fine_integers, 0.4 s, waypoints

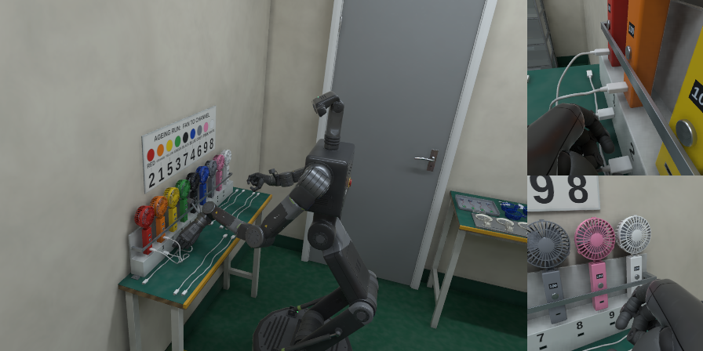R 437 -251 161, 67 33 -67, 67 -67 33, 12, tips 17 28 106, 17 66 107, 7 44 74, -10 40 66, -21 39 60. L 603 235 35, 60 4 -80, 6 -100 -1, 12, tips 17 -28 106, 17 -66 108, 6 -44 74, -10 -41 66, -21 -39 60. Base. Camera -194 1559 1023, 27 -88 -38, -95 -32 7
43722,-25072,16057,25635,12811,12825,1208,1738,2755,10607,1744,6564,10743,664,4361,7415,-983,4024,6583,-2114,3935,5958,60276,23460,3549,-29537,-869,-9848,1230,1730,-2759,10604,1732,-6625,10771,643,-4353,7408,-989,-4081,6567,-2145,-3909,5962,0,0,0

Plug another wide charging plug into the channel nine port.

43710,-25020,16051,25660,12745,12837,1207,1730,2738,10608,1741,6570,10738,663,4363,7427,-990,4020,6530,-2170,3939,5911,55374,23427,5628,-30196,1839,-9709,1238,1716,-2740,10571,1723,-6594,10768,641,-4364,7389,-987,-4099,6606,-2127,-3906,6011,1,-23,0
